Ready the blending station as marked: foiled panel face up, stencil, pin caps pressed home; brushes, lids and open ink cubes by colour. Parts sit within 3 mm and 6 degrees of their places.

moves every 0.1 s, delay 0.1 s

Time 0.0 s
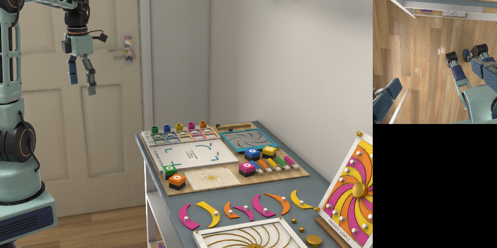C521 R415613612500600499556499417138e389528530

hold
B502501499
B506505495
B511511490
B517516485
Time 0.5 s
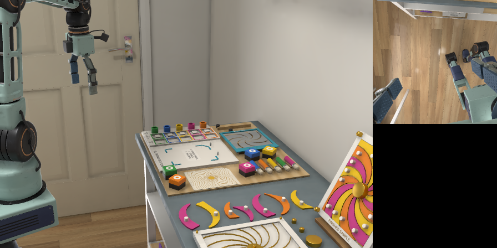C521 R416613614500600499555499417138e390528531

B523521481
B528525477
B532528474
B535531471
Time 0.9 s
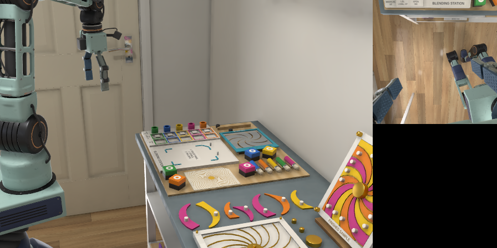C521 R428613628500600499549499413138e396528547

B537533469
B538534468
B539534467
B539534468
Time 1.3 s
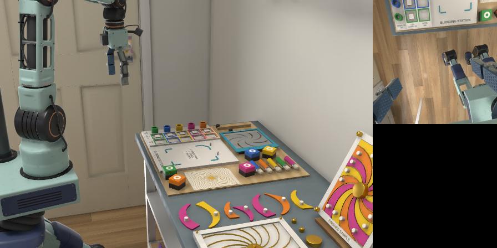C521 R445613644500600499540499408138e405528568

B537533469
B535531471
B533529473
B529526476
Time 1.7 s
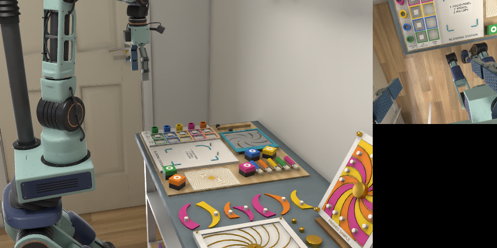C521 R462613658500600499532499405138e415528585

B524522479
B519517483
B514512488
B508507493
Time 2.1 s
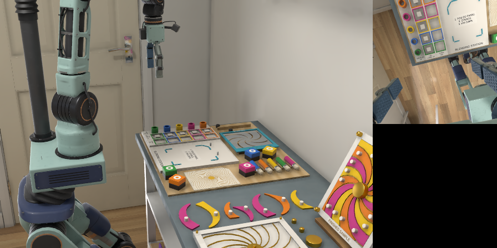C521 R472613665499600499527499404138e421528594

hold
hold
hold
hold
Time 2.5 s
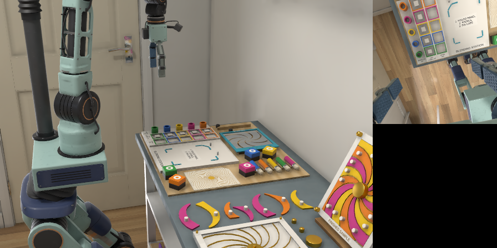C521 R473613665500600499526499404138e423528596

hold
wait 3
R504502494
R509504486500500499500
R516508473501500498500
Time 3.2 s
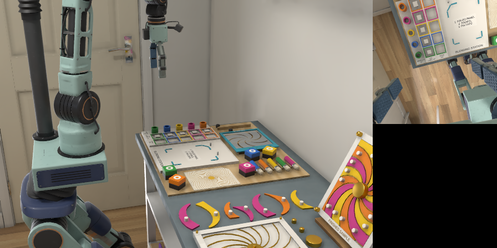C521 R475614662500600499526499404138e422528594

R522512462501500497500
R528514453501500496500
R530515451501500496500e495499479
R529514453501501496500
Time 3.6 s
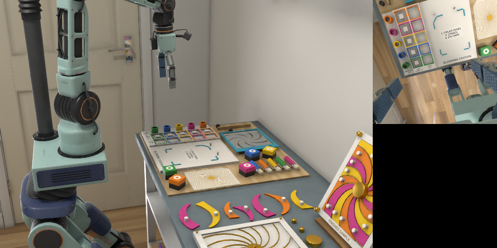C521 R485619646505600501526500404138e420527588

R526513458500500496500
R519510468
R511506482500500498500
R505502493
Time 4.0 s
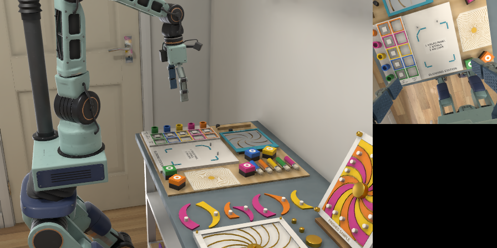C521 R495624629509600502526500404138e418527582

hold
R500500500
R500500500
R501502498499500500495
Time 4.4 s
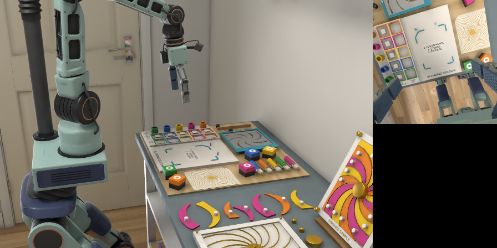C521 R495624629509600502526500404138e418527582

R506509492499500501500
R512519483
R520532471500501502500
R525542463499501503500
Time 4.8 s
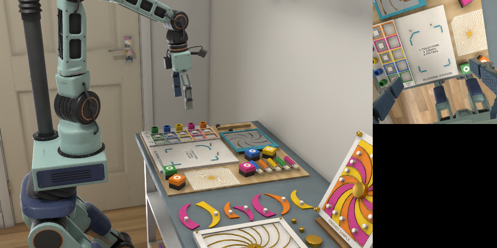C521 R500633621507600501526499403133e422527586

R529547459499500503500
R528546459499500502500
R528546457499500502500
R528545459499500502500
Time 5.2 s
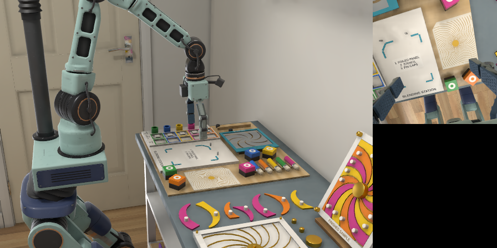C521 R511653603502600500526500403133e439531600

R525543465499500502500
R520540472499500501500
R512536483499500500500
R505529494
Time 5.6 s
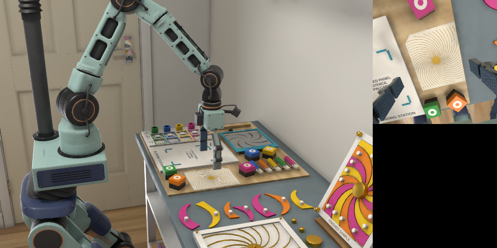C521 R520670591498600500526500403133e455538604

R501515499
R500504500
hold
hold
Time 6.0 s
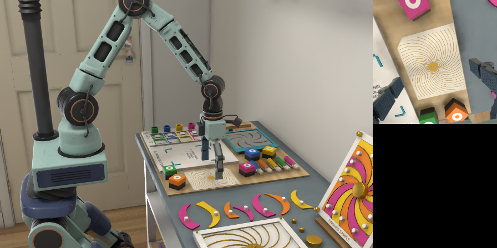C521 R520675590499600499526500403133e461542605

R500503501
R500506501
R500507501
R500507501
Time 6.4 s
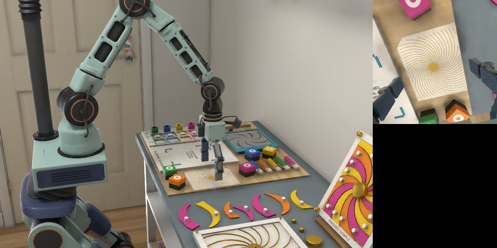C521 R520677590499600499526500403133e462543606

R500511501
R500514500
R501513500
R500510500
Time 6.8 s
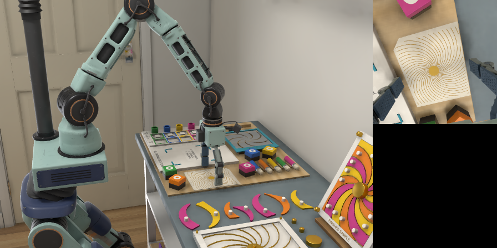C521 R520683590499600499526500403133e466545606

R500506500
R500503500
hold
hold
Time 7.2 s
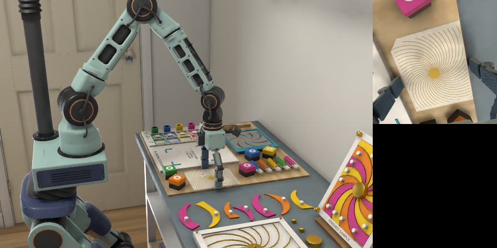C521 R520684591499600499526500403133e467546606

R500500500500500501491
hold
R500500500500500500500
hold
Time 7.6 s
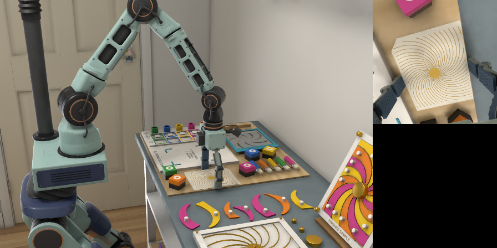C521 R520684591498600500526500403127e467546606

hold
hold
R499489501
R497477507
R489476528e474487512
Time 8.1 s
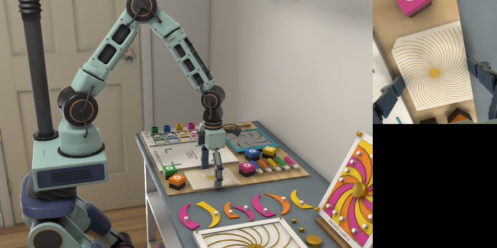C521 R520681591499600500526500403126e463543606

R480484549e470489519
R475491560e471491520
R474494560e474494518
R475497558e478497517
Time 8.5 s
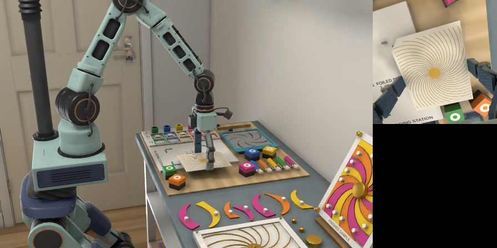C521 R511674612499600499526499403126e450539614

R479501551501499500500e484500516
R487511533
R494519515
R499515504
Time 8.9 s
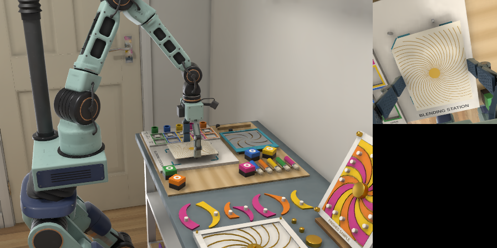C521 R504676630500600499527499404126e447540620

hold
hold
hold
R500500500501501500500
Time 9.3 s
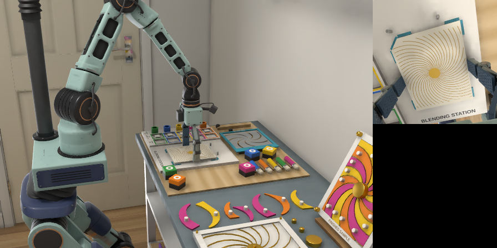C521 R504679631499600500526500404126e449542622

R500501500
R500502499
R500503499
R499503500
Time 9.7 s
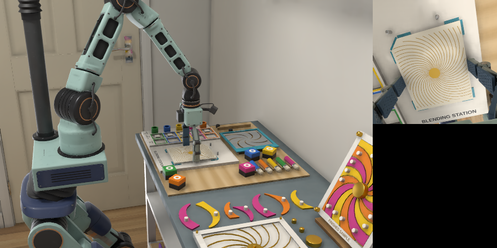C521 R504680631499600500526501403126e449542621

R499502500
R500501500
hold
hold
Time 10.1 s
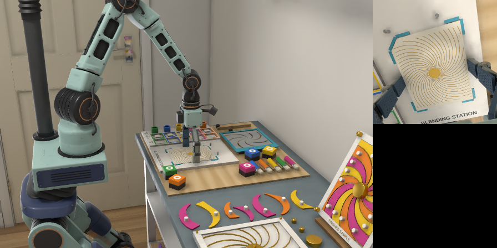C521 R504681631499600500526500403126e450542622

R500500500500500500509
hold
hold
hold
hold
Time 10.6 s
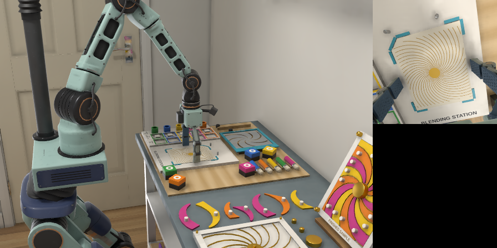C521 R504681631499600500526500403136e450542622

hold
R500489500
R504477501
R522473504501499500500
R542474508501499501460
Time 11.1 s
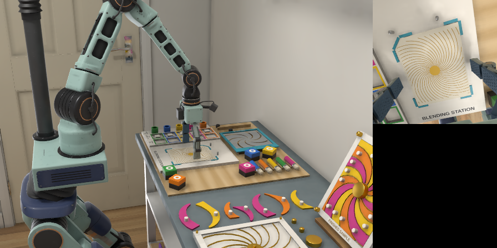C521 R505674631499600501526501403136e447540619

R555482510501500501460
R560488512502500501460
R562491512503499501460e537527511
R561492511503499500460
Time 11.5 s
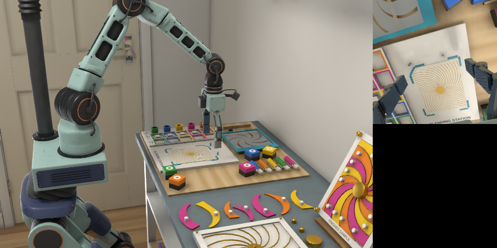C521 R530667636497600503526504404107e461549623

R561492512502500500460
R562493512502500500460
R556498511502499499467
R545504508502499499500
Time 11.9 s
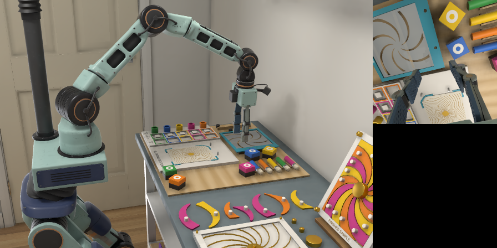C521 R553664640496600505527506404056e475561624

R528513505502500499500
R512520503
R503514502
hold
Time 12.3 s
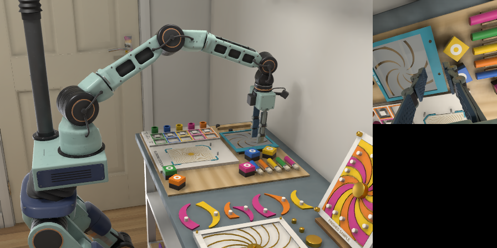C521 R566669642495600507527508404038e486575623

hold
hold
R500507500
R499513500
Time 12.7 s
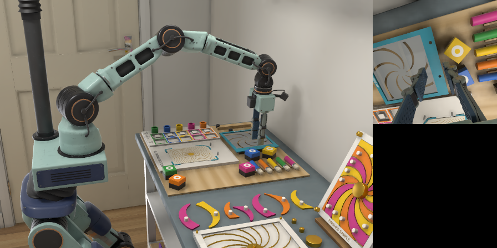C521 R567670642497600508527508404038e486575623

R499514500
R500511501
R500508500
R500506500
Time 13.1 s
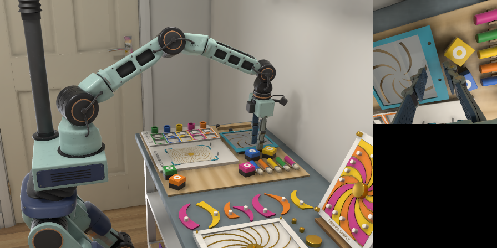C521 R566675642496600508527508404038e487576623

R500504500
R500502500
hold
R500500500500500500485
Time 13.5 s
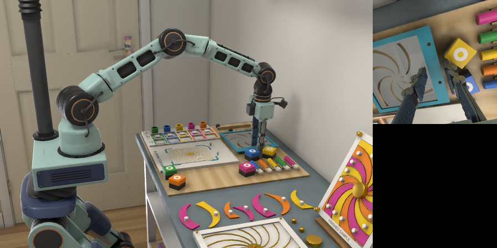C521 R566677642497600508527508404038e487577623

hold
hold
hold
hold
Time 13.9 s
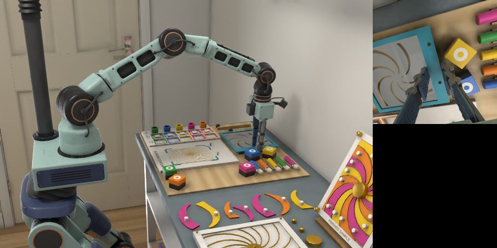C521 R566677642497600508527508404026e487577623

hold
R498487499500498500500
R495475499500494500500
R483475498500482500500
R472483497500469500500e482472498
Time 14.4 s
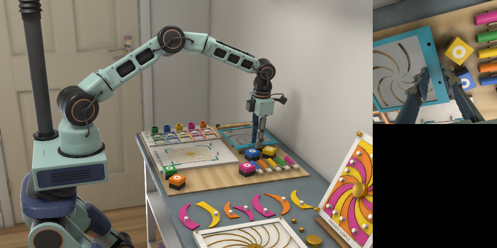C521 R565672642496600507531508405026e485574623

R466490496500463500500e480472497
R465495495500462501500e482476494
R466497495500462501500e484478493
R466497495500462501500
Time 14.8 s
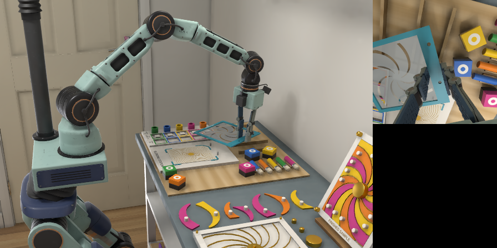C521 R550667640493600505579509440026e475559620

R466497495500462501500
R466498495500462501500
R466500495500462501500
R468504496499464500500
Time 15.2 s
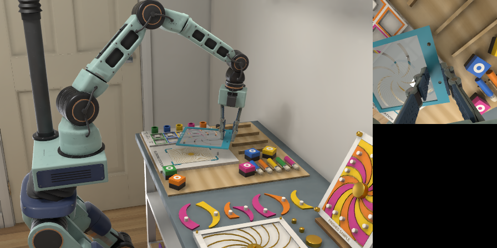C521 R535666638491600500599509494026e467550616

R477514497499475500500
R489521498500488501500
R497516499500495502500
R499506499500499501500
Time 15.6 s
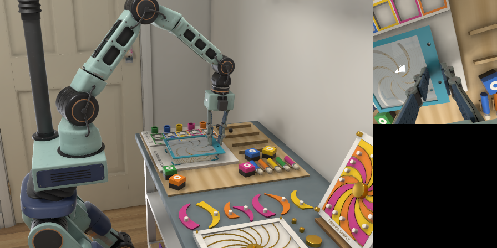C521 R526672637491600497596510526026e467549615

hold
hold
R500502501
R500505501
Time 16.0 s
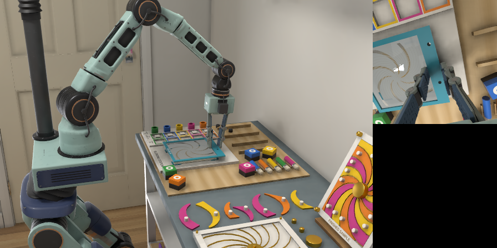C521 R526672637491599497596510526026e467549615

R501507500500500499500
R500507500
R500506500
R500506500
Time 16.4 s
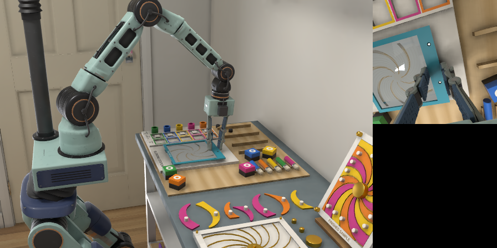C521 R526675637491600497596509526026e468550616

hold
hold
hold
R500500500500500500510
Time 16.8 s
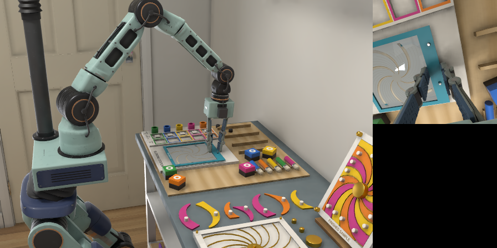C521 R526677637491600497596509526026e468551616

R500500500500500500507
hold
hold
hold
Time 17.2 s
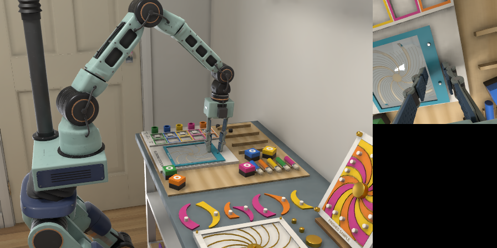C521 R526677637491600497596509526034e468551616

hold
R500490500
R501479503
R507474519e493497506
R513477536501500499500e498505515
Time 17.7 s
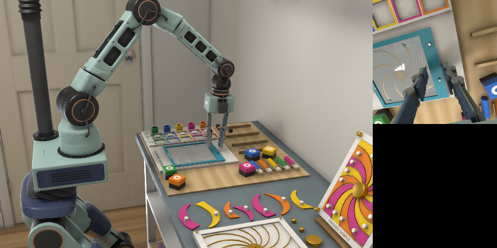C521 R527669640492600497596509526034e466549616

R518485549501500498500
R519492553500500498500
R520496557500500498500
R520496557501500497500
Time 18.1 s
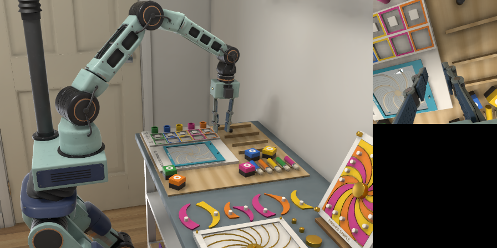C521 R535665660494600497596507526034e468554623

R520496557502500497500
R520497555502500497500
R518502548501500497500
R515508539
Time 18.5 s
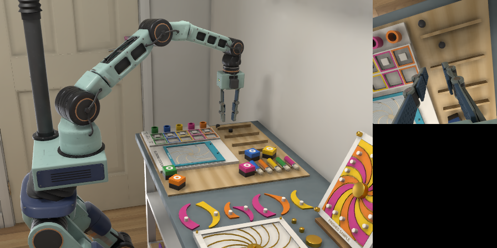C521 R545664686498600498597503526034e476575637

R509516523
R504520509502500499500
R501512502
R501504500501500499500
